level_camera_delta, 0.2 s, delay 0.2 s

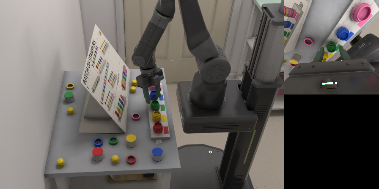R 50 947 1064, 16 97 -18, 75 0 67, 51. Base. Camera 1013, 0 66 75, 100 0 0

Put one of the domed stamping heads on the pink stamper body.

R470490553509590503492 B500500500
